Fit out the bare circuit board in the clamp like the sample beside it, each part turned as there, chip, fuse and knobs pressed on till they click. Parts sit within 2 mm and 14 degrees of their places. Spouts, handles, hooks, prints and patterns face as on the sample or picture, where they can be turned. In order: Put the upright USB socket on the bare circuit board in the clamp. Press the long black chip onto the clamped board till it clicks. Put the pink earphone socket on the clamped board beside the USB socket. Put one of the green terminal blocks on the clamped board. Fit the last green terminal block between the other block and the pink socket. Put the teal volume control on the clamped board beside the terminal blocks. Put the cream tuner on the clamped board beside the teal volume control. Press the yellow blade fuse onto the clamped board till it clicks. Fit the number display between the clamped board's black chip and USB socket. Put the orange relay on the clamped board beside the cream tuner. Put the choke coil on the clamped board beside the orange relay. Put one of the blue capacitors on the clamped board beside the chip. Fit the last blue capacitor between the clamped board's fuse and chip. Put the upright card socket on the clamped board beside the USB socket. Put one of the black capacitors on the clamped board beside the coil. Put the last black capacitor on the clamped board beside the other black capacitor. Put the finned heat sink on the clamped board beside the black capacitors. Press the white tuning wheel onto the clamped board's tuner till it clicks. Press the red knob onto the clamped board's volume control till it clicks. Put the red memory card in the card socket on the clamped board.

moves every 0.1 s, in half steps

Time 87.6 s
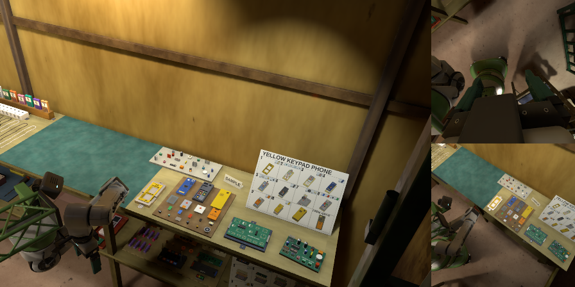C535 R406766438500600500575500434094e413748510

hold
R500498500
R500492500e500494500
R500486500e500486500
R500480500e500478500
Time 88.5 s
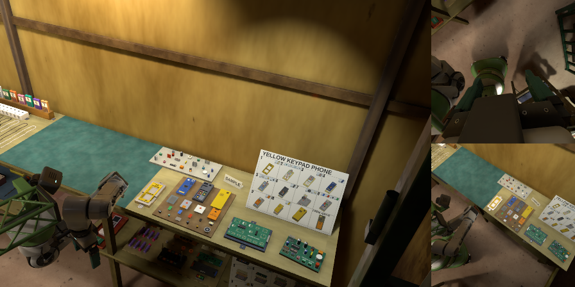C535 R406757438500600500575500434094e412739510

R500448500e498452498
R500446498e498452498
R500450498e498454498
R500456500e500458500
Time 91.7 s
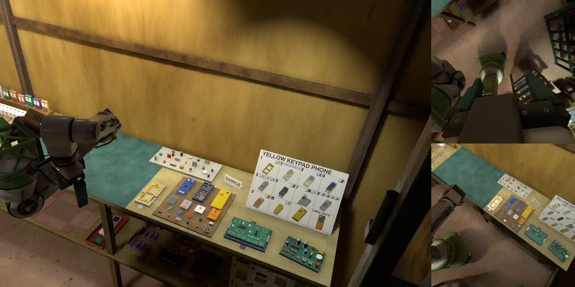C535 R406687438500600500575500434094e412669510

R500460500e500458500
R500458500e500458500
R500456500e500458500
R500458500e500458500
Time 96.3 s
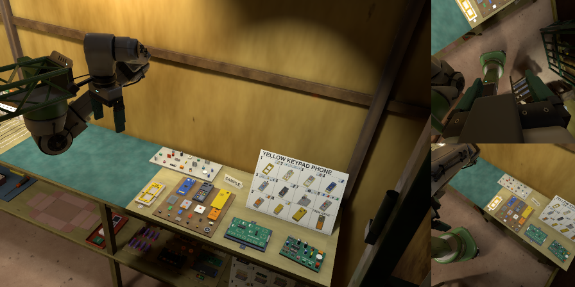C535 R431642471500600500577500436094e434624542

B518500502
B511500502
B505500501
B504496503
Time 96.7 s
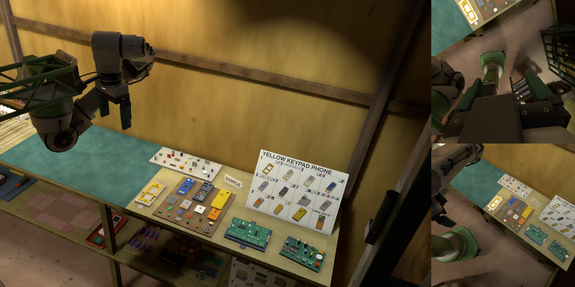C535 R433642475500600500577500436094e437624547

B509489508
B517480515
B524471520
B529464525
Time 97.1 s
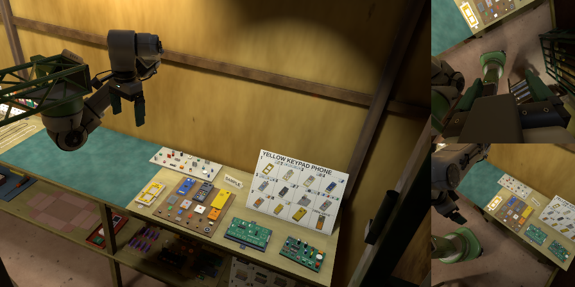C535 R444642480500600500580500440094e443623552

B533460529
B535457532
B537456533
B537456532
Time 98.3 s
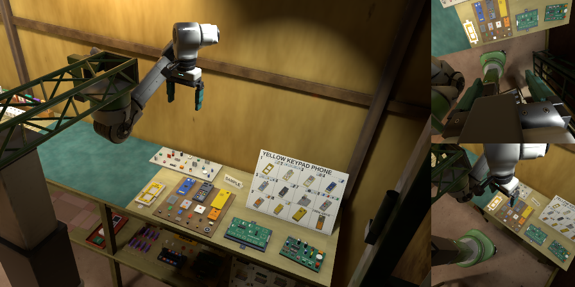C535 R483642507500600500590500457094e470624578

hold
hold
hold
R497514516500500500460
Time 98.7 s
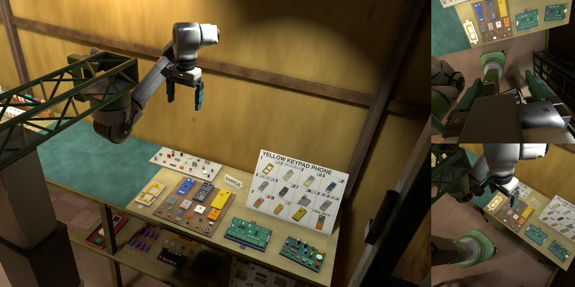C535 R483642507500600500590500457094e470624578

R495532536502500500460
R491554559502500498460
R488570573504500498460e446544572
R485578583504498498460e415536579
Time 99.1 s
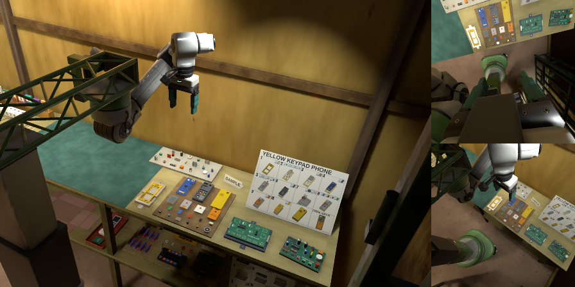C535 R481655520501600502590500457069e464632589

R485580585504498498460e403534574
R487580585504500498462e400536566
R487580585e395536557
R485578583504500498500e382524546
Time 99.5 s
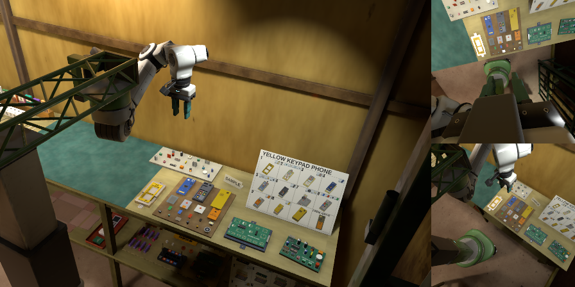C535 R478672538502600504590500457033e443639603

R485578583e386528536
R485578585504498498500e393534529
R487578585504498498500e398536521
R487578585e397526509
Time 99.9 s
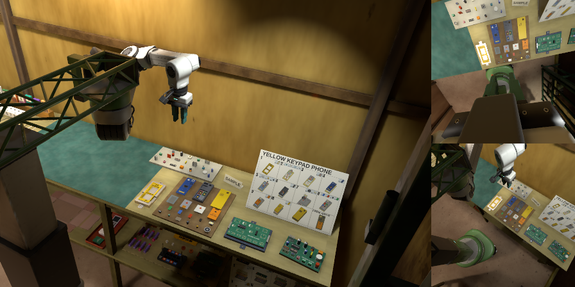C535 R475689556503600507591500458026e420646610

R487578583504500498500e407536508
R485578585504500498500e421556509
R485580585504500498500e437590513
R487580585504498496500e449620510
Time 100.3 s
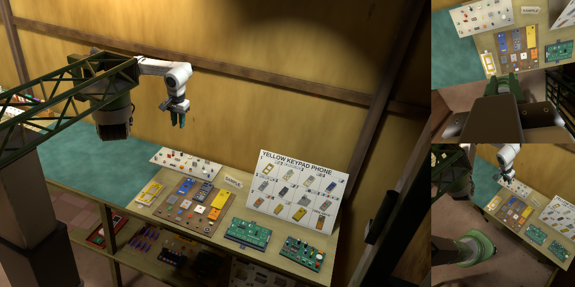C535 R472706574504599509591500458026e402658612

R487580583506498497500e451632504
R500500500500500500500e500502500
Re522444500
hold
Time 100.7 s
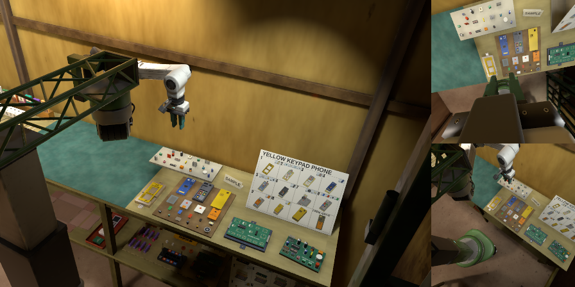C535 R472708576505599510591500458026e400665612

hold
hold
R502500498
R505516510
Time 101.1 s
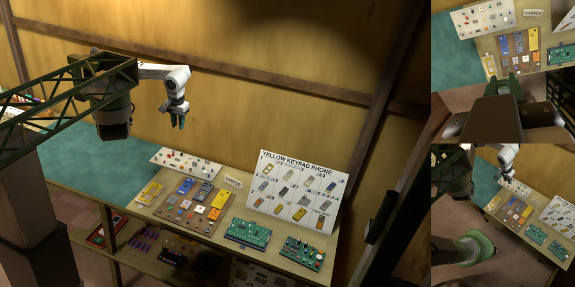C535 R472708577505599510591500458026e400665612

R512536521502500498500
R521562536504500498500
R528582549506500497500
R529594555506498497500
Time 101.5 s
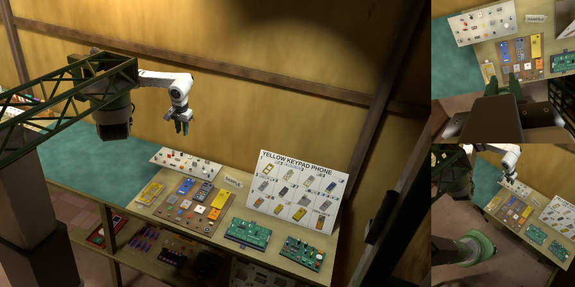C535 R476720583506599512591500458026e399673613

R529596557508498497500e496552500
R529594557508500497500e500542498
R527594561508500497500
R518590566506500497500
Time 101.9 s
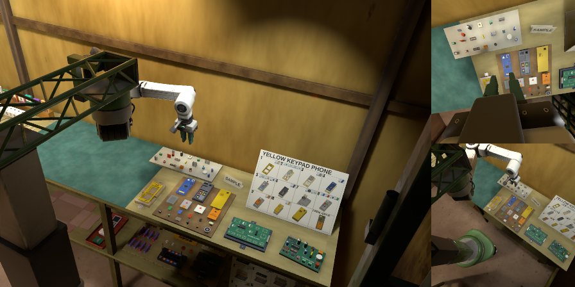C535 R483743597508598518591500459026e399684612

R506584575506500497500
R487576583506498497500e463532487
R472568588508498497500
R462560591508500497500
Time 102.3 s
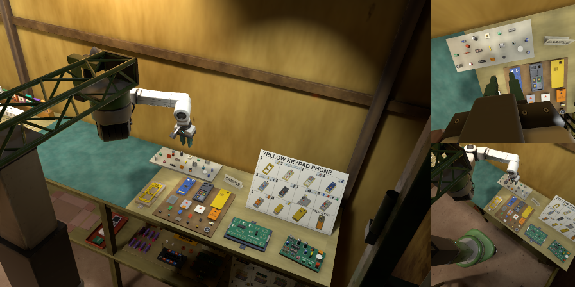C535 R479759615510597522591500459026e393692610

R460558591508500497500
R458556593506498497500e458524480
R460556591506500497500e467520483
R460554591508500497500e471522483
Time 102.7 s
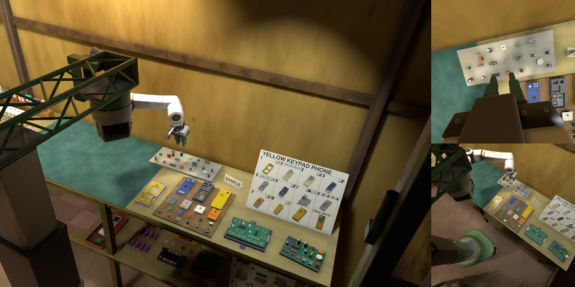C535 R472769632512596526591500460026e385697606

R458556591508500497500e479526484
R458556591506498497500e487526487
R460558589506498497500e495526490
R465560581506500497500
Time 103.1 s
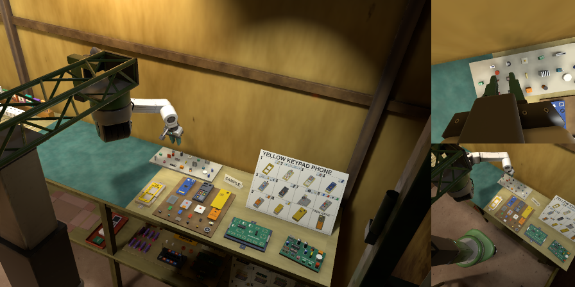C535 R462783653514594531592500460026e382702603

R470560570506500497500
R480554544506500499500
R492542521
R499526506
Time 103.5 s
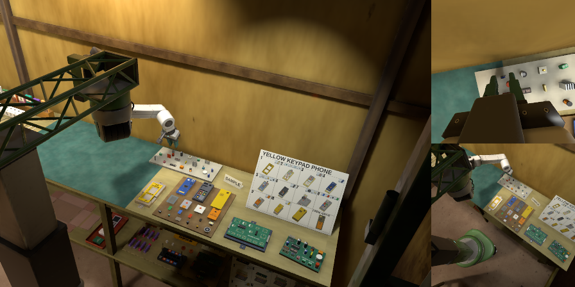C535 R459794662515593534592500460026e384709601

R500514502502498498500
R500504500
hold
hold
hold
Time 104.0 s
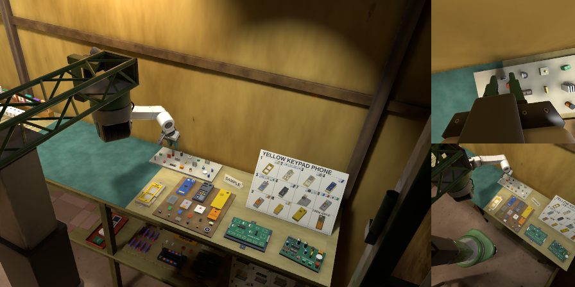C535 R459795662515593535592500461026e384711601

R500522502
R498542504500502500500e516516499
R498550502
R498540502
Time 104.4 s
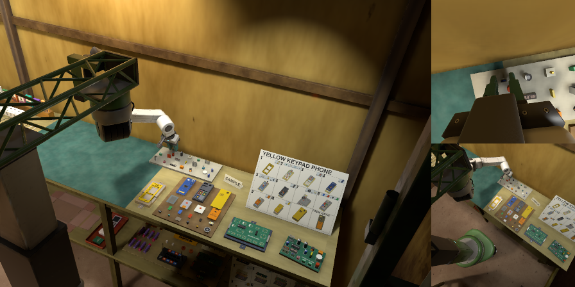C535 R458802662515593535592500460026e386713600

R500526500
R500512500
R500502500
hold
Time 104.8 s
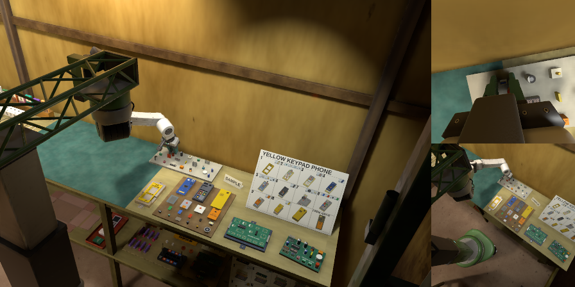C535 R458806662515593535592500460026e387716600

R500500500500500502484
hold
R500498500500500500500
hold
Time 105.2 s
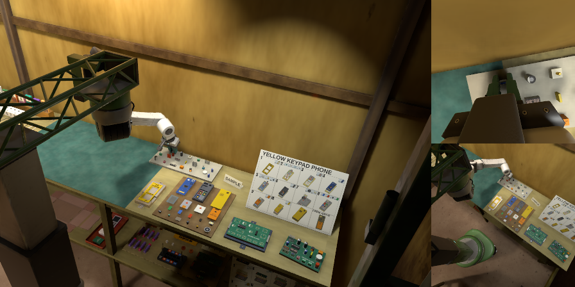C535 R458806662515593534592500460014e388716600

hold
R500500500500500500495
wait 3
R500478498
R503454494
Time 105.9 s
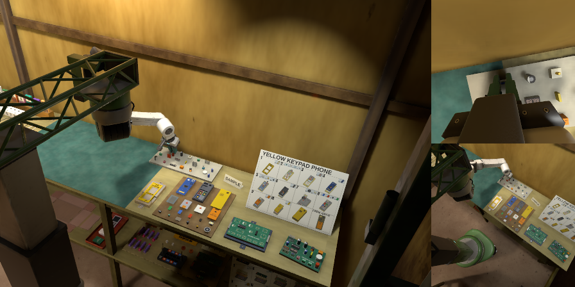C535 R458804662515593534592500460014e387715600

R514434477
R528430454e481462510
R542448429e491472509
R552476410e505490506
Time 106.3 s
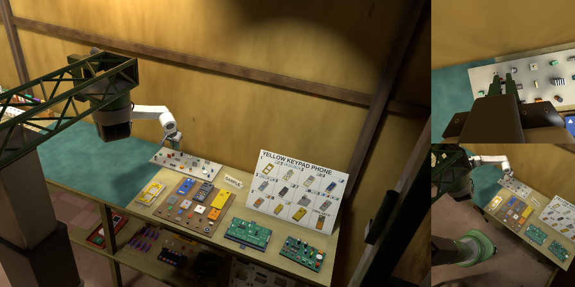C535 R463791654515593535592500460014e384708602

R559494401
R559498399
R559500399
R559500401500500500500e538522503
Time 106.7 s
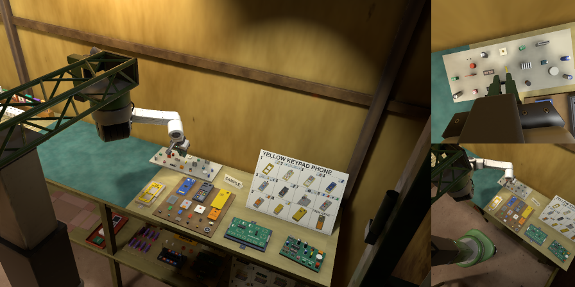C535 R474791635515593535592500460014e388712602

R559500401e546522504
R557498401e552524502
R557498399e558528501
R559500401e564530500
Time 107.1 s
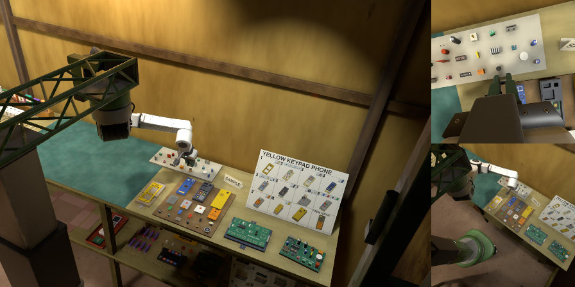C535 R488790612515593535592500460014e399717602

R559500401e571532496
R559498401e577532491
R559500399e582534485
R559500401e584534481
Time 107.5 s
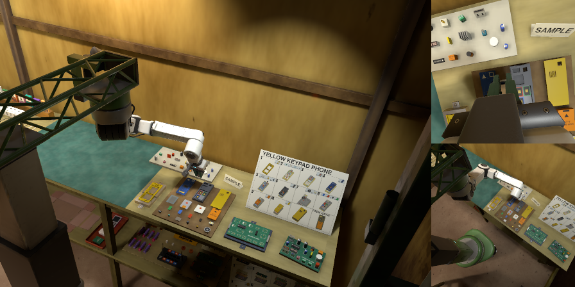C535 R500790591515593535592500460014e415724601

R557500401e588532476
R557498401502500498500e591530470
R559498399e591528464
R559500401e594528458
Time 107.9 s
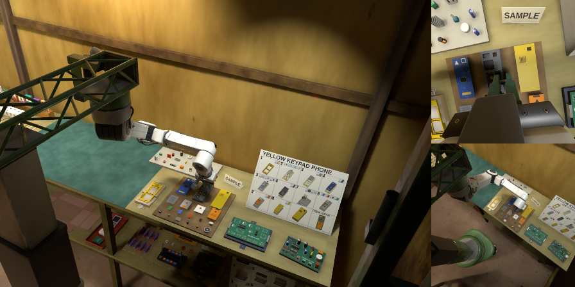C535 R510790572515592535592500460014e433730594

R559500401e592524452
R557500401e591520446
R557498401e589514441
R557500401e588512437
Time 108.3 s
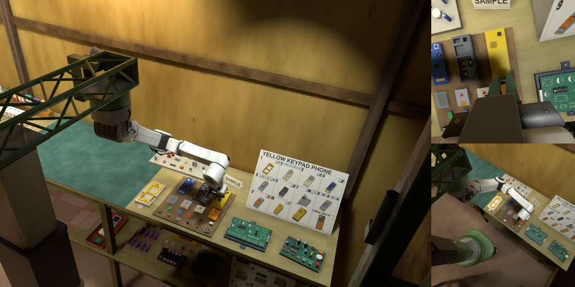C535 R524790549515592536592500460014e453734583

R559500401e586508431
R559500401e585502427
R559498401e581496423
R557500401e575494420
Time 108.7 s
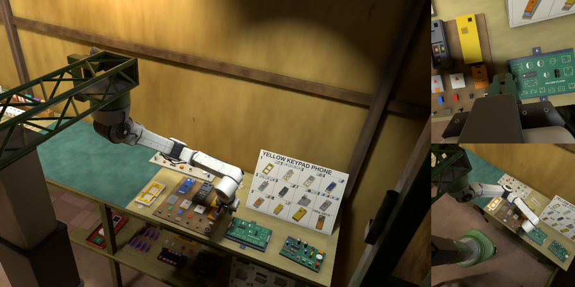C535 R536790528515592536592501460014e471735568

R552508406e565492419
R547516420e553492426
R533526447500500498500
R516534473
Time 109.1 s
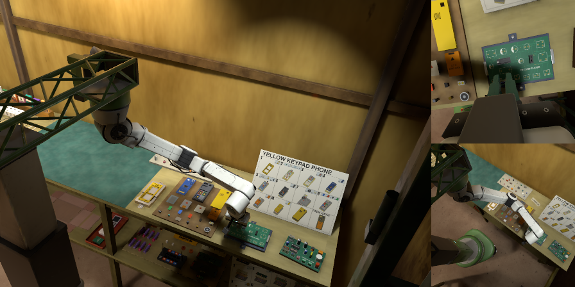C535 R546794511515592536592500460014e482734553

R505528492
R502514498
hold
R500502500
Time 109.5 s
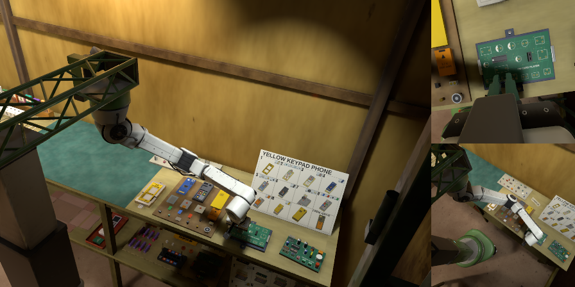C535 R546798510516592536592500460014e482735551

hold
hold
hold
R502506502
R504516502
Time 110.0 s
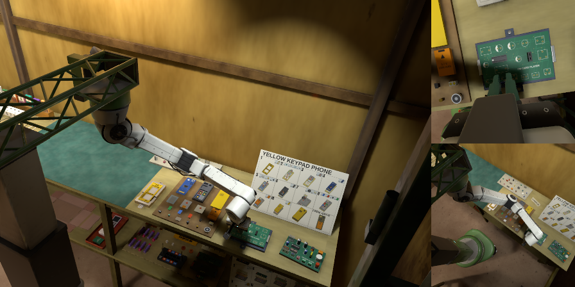C535 R547798510516592536592500460014e482735551

R502520502
R500518500
R500512500
R500506500
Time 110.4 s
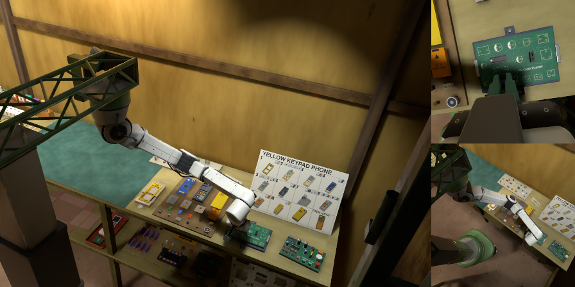C535 R547802510516592536592500460014e481736549

R500504500
R500508500
hold
hold
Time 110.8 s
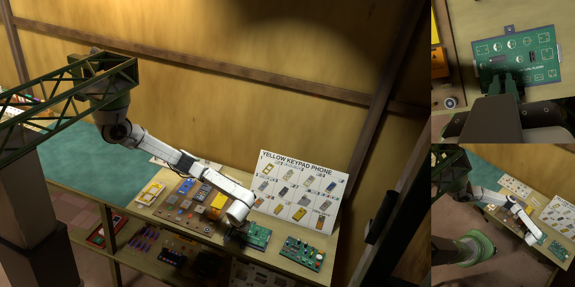C535 R547803510516592536592500460014e481736549

hold
R500502500500500502510
R500502500500500502503
hold
hold
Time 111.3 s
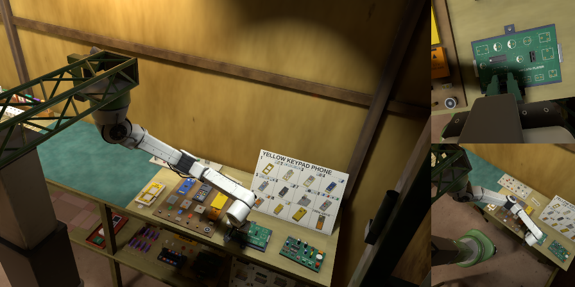C535 R547803510515592536592501460020e481736549

R500500500
hold
hold
hold
hold
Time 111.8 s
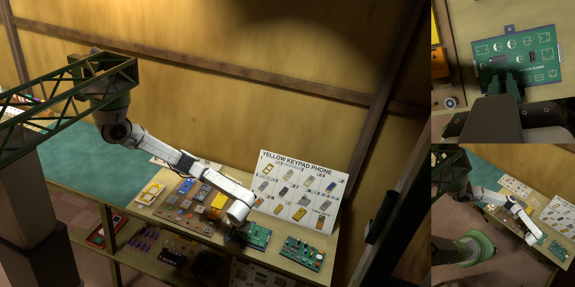C535 R547803510515592536592501460017e481736549

R498478500498496500500
R494458505496494502507
R479446528492484503500e488492541
R459452553486476505500e467502559
